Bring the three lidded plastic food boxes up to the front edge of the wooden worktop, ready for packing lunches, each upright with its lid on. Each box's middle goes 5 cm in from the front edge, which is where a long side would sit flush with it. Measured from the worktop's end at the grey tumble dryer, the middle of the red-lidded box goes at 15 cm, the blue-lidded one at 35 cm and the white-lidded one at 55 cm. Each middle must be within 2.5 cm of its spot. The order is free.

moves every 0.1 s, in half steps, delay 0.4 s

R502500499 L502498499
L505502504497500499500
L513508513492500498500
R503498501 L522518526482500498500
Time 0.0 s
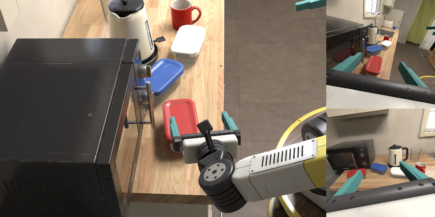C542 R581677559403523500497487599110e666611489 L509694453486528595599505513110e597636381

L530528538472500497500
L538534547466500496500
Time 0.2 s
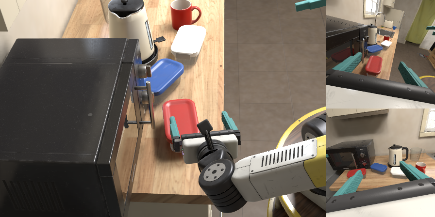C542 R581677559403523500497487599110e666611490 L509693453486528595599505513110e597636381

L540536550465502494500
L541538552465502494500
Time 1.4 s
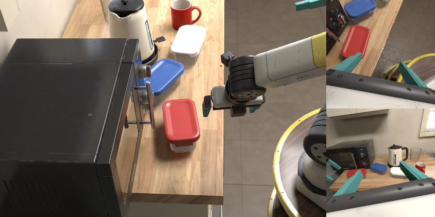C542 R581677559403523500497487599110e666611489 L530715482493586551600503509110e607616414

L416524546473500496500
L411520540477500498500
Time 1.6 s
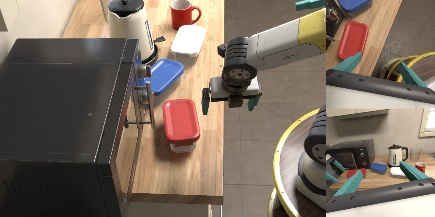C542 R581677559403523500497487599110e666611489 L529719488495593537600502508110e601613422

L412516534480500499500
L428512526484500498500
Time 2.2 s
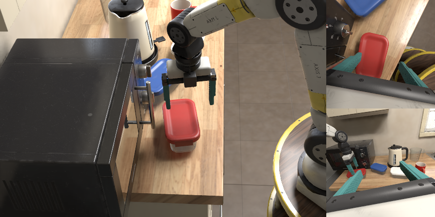C542 R581677559403523500497487599110e666611489 L503727503500600507600499508110e563613447

hold
hold
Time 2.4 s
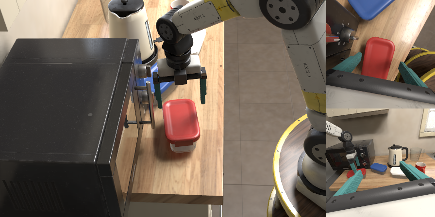C542 R581677559403523500497487599110e666611489 L499728505500600504600499508110e556615451

hold
hold
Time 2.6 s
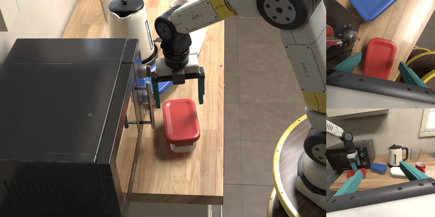C542 R581677559403523500497487599110e666611489 L498728505500600503600500508110e555616452

L503498498
hold
hold
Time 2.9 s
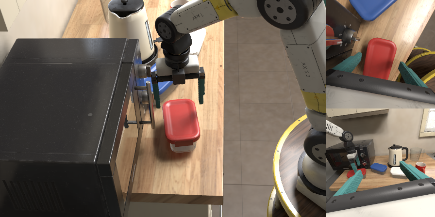C542 R581677559403523500497487599110e666611489 L498728505500600503600500508110e555616452

hold
L499508496
L500522493
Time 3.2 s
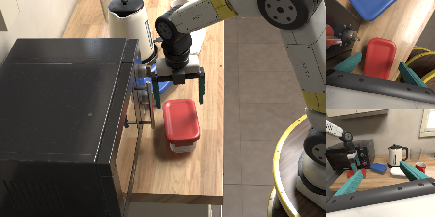C542 R581677559403523500497487599110e666611489 L498728504500600503600500508110e556615452

L498538494502498499500
L498548494
L499548496
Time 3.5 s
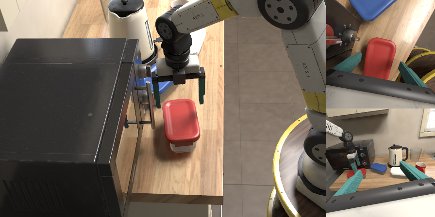C542 R581677559403523500497487599110e666611489 L498728504500600503600500508110e556615452

L501540497
L502532499
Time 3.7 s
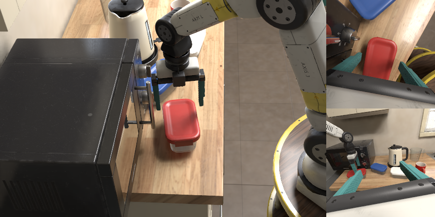C542 R581677559403523500497487599110e666611489 L498731504500600503600500508110e555616452

L502526499501500502495
L502516499
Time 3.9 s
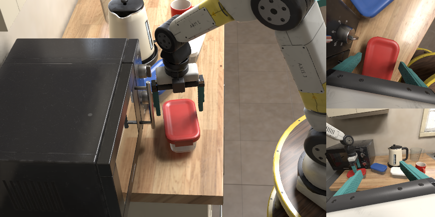C542 R581677559403523500497487599110e666611489 L498736503500600504600499508110e552617454

hold
L502500499
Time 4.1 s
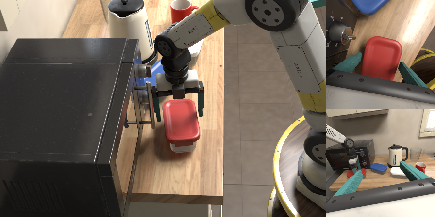C542 R581677559403523500497487599110e666611489 L497741503500600504600499509110e549618455

L502500499500500500495
hold
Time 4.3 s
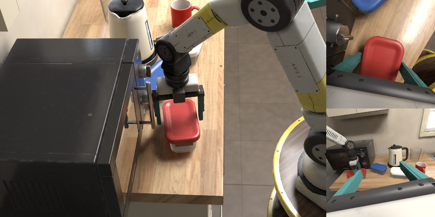C542 R581677559403523500497487599110e666611489 L497744503500600504600500509110e548619456

L502498499500500500495
hold
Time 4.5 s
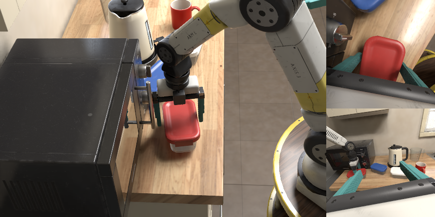C542 R581677559403523500497487599110e666611489 L497745503500600504600500509105e548619456

L502498499500500500495
hold
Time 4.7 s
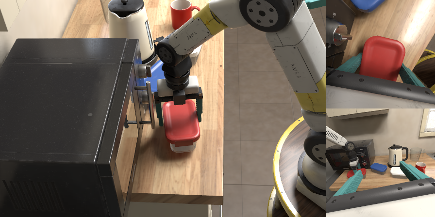C542 R581677559403523500497487599110e666611489 L497745503500600504600500509100e548619456

hold
L505482497
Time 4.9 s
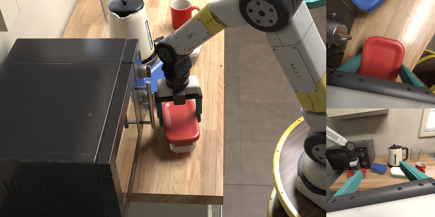C542 R581677559403523500497487599110e666611489 L497745503500600504600500508097e548619456

L510464493
L528446481500502500500
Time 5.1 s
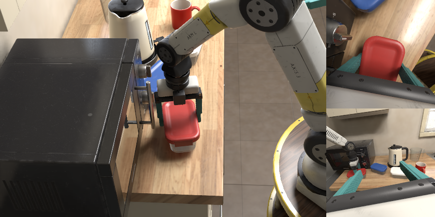C542 R581677559403523500497487599110e666611489 L497745503500600504600500508097e548619456

L549440465498506501500
L571458451498510501500
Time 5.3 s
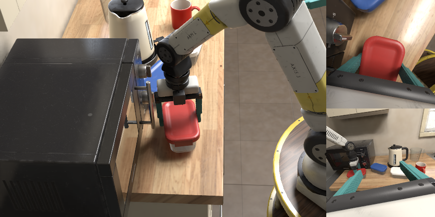C542 R581677559403523500497487599110e666611489 L498745503500600504600500509097e547619456

L578486441499512498500
L552512444499518498500
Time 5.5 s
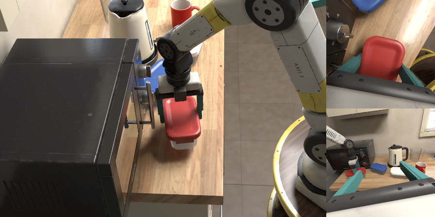C542 R581677559403523500497487599110e666611489 L499740502500600504600500508097e550618455

L518530452499522498500
L503538469499514498500
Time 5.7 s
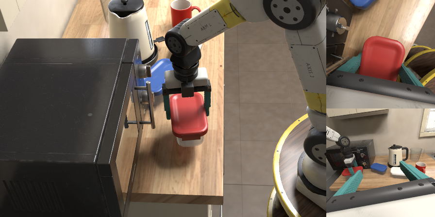C542 R581677559403523500497487599110e666611489 L505734498499600504600501505097e558615450

L503534486500506500500
L502518496
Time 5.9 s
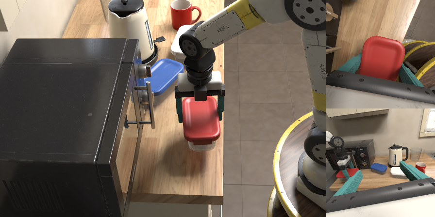C542 R581677559403523500497487599110e666611489 L513733491499600504600501500097e566612445

L503506498
hold
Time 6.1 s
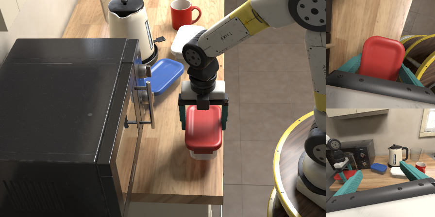C542 R581677559403523500497487599110e666611489 L514738487501600503600500492097e567612444

hold
L499506498
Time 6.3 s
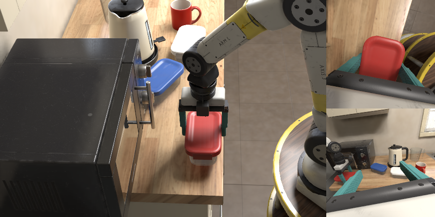C542 R581677559403523500497487599110e666611489 L514741486500600503600500491097e565612445

L499516498
L499516498
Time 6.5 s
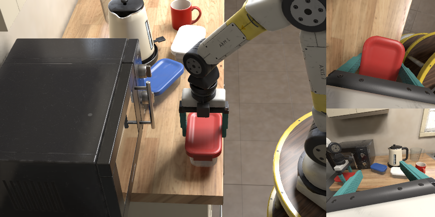C542 R581677559403523500497487599110e666611489 L514742486500600503600500491097e565612445

L499512498500500500513
L502506499
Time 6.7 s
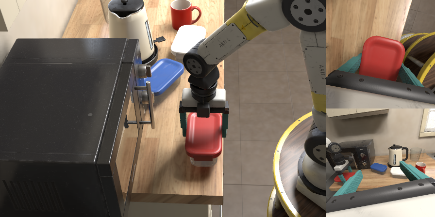C542 R581677559403523500497487599110e666611489 L514742486500600504600500491097e565612445

hold
hold
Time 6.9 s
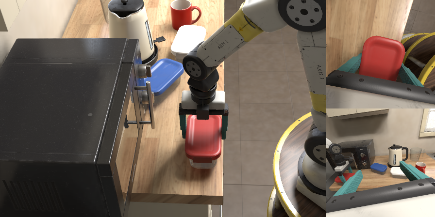C542 R581677559403523500497487599110e666611489 L514744486500600503600500491097e563613446

hold
hold
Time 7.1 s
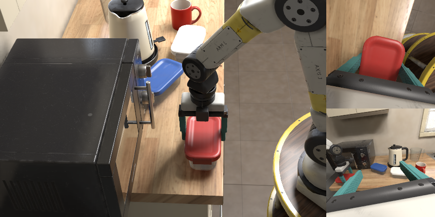C542 R581677559403523500497487599110e666611489 L514745486501600504600500491097e562613446

hold
hold
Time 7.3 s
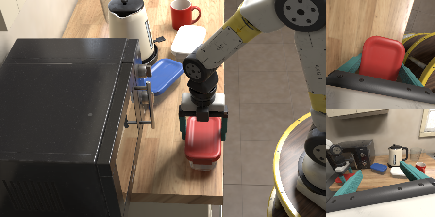C542 R581677559403523500497487599110e666611489 L514745486500600504600500491101e562613446

L501484497
L501468497
L502444499
L501426504
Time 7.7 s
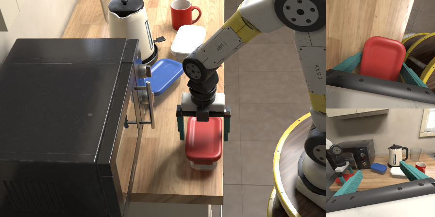C542 R581677559403523500497487599110e666611489 L514745486500600503600500491110e562613446

L498424526500506500500
L494436552502512499500
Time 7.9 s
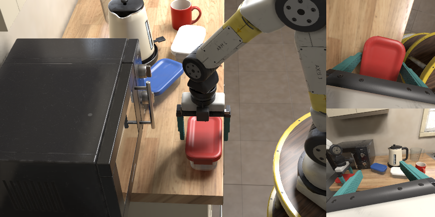C542 R581677559403523500497487599110e666611489 L514743486500600503600500491110e564613445

R502500499 L490464576503518498500
L487490593503522498500
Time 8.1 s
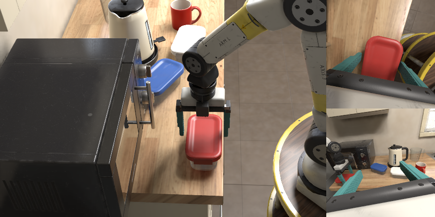C542 R581677559403523500497487599110e666611489 L514738486500600504600500491110e567612444

L486502598504522499500
L483504598504522499500
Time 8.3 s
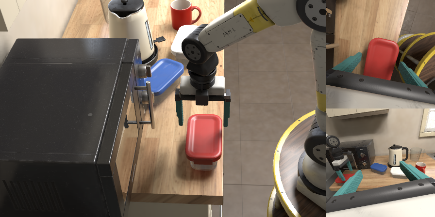C542 R581677559403523500497487599110e666611489 L514730488500600504599500489110e571611442

L479502595504522499500
L472502595504522499500
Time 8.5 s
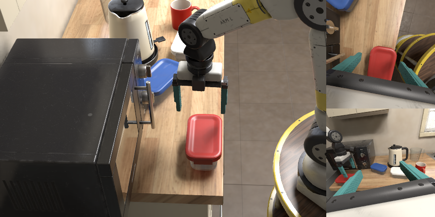C542 R581677559403523500497487599110e666611489 L512725496501600505598500483110e569612444

L463502592504520499500
L456504586504518499500
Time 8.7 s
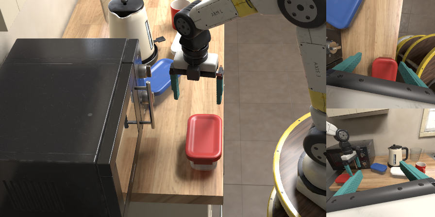C542 R581677559403523500497487599110e666611489 L510725510502600506596500472110e560614452

L449502582506518498500e438542551
L444500578504518499500e437548549
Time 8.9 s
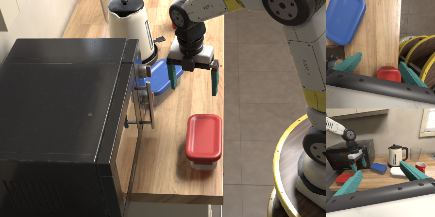C542 R581677559403523500497487599110e666611489 L508726518503600506594499466110e556615455

L442502567504514499500
L444502556504512499500
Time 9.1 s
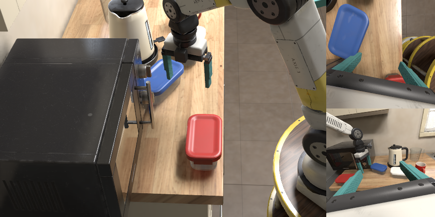C542 R581677559403523500497487599110e666611489 L504726529504600507591499459110e550619462

L457500540503508501500
L472500523501504502500
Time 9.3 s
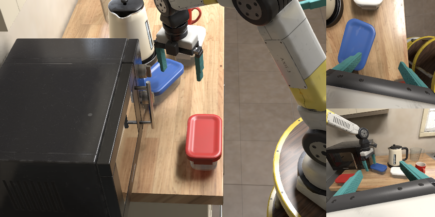C542 R581677559403523500497487599110e666611489 L499726538506599509588499452110e543623468

L488498511501502502500
L497498502
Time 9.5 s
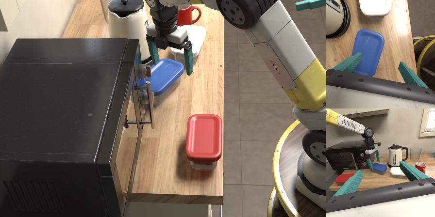C542 R581677559403523500497487599110e666611489 L492727546507599509585499447110e537629473

hold
hold
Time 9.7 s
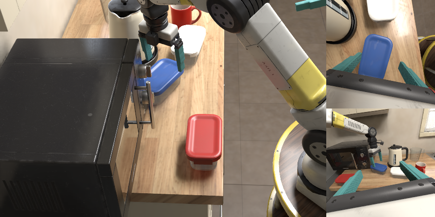C542 R581677559403523500497487599110e666611489 L487727551508599510583499444110e533633477

L503510501
L503526505503502501500
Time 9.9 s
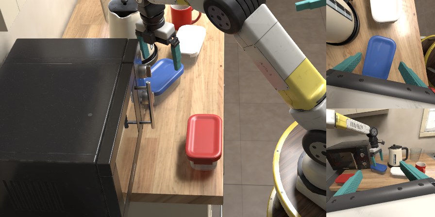C542 R581677559403523500497487599110e666611489 L485727553507599510583500444110e532634479

L504542507
L504550507
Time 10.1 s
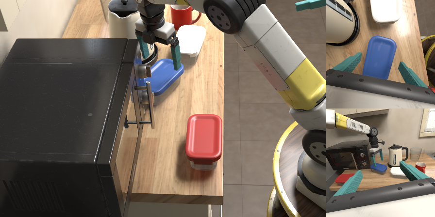C542 R581677559403523500497487599110e666611489 L485727553507599510582500443110e532634479

L505552504
L506544501
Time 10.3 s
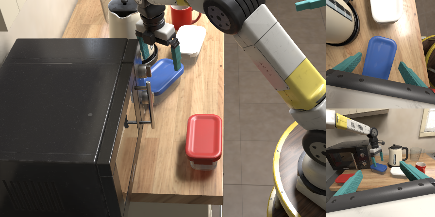C542 R581677559403523500497487599110e666611489 L485729553507599510582500443110e532635479

L504534502
L504528502500502500495
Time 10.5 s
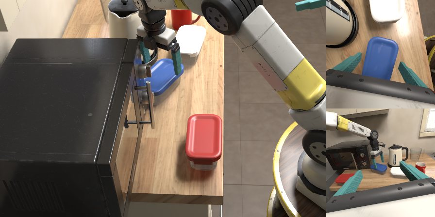C542 R581677559403523500497487599110e666611489 L485736554507599511582501443110e530637480

L503516501
L502504499
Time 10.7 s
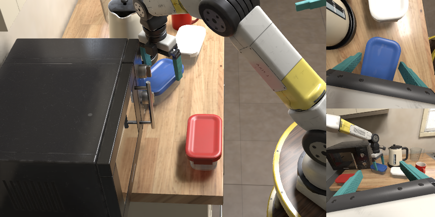C542 R581677559403523500497487599110e666611489 L486740555507599511582500443110e529638481

hold
L502498499500498500495
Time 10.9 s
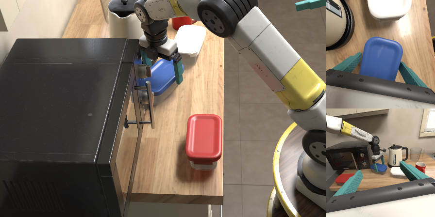C542 R581677559403523500497487599110e666611489 L486744555507599511582500443110e529639482

hold
L502498499500500500495
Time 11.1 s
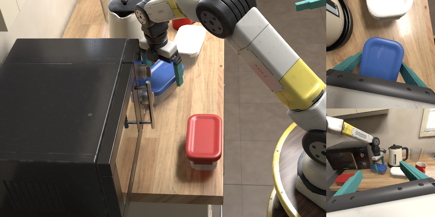C542 R581677559403523500497487599110e666611489 L486745555507599511581500442105e528640483

hold
L502498499501500502495
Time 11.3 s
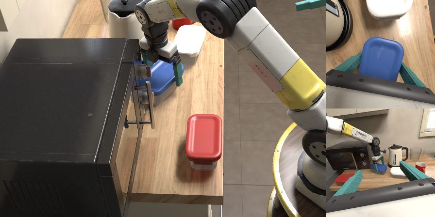C542 R581677559403523500497487599110e666611489 L486745555507599511582500442100e528640483

hold
hold
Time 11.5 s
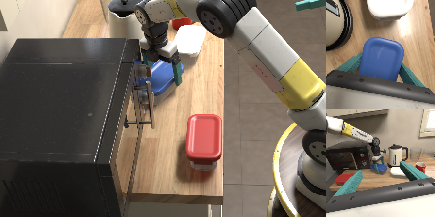C542 R581677559403523500497487599110e666611489 L486745555507599511582500443097e528640483

L503484498
L511466495
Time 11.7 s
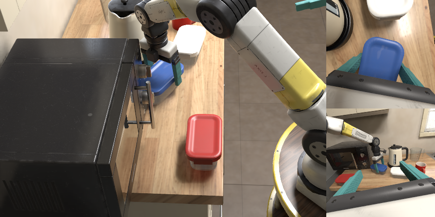C542 R581677559403523500497487599110e666611489 L486745555507599511582500443097e528640483

L531448489500496500500
L554440484499492498500e534460472
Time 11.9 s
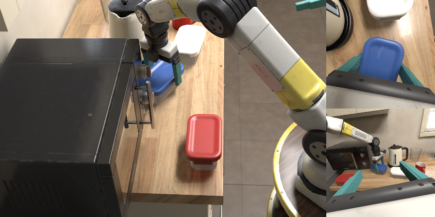C542 R581677559403523500497487599110e666611489 L486745555507599511582501443097e528639483

L576456476500486500500
L590480469500480500500
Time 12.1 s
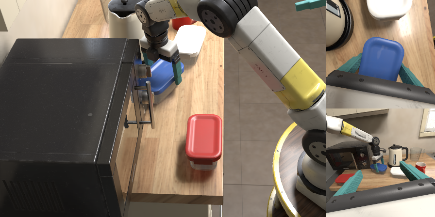C542 R581677559403523500497487599110e666611489 L486743555507599511582501443097e529639482

L591492464499474498500
L579496460497468499500
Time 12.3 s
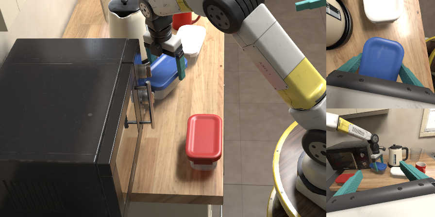C542 R581677559403523500497487599110e666611489 L491737554506599511583501444097e532635480

L557498460499464498500
L538502460499464498500
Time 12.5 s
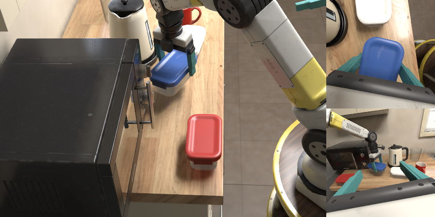C542 R581677559403523500497487599110e666611489 L500733551506599512586501450097e537630476

L530516461499466498500
L526532466499472498500
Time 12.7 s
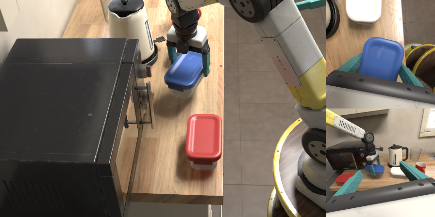C542 R581677559403523500497487599110e666611489 L509733547505599512591501460097e544624472

L518536476500484500500
L510532486500494500500
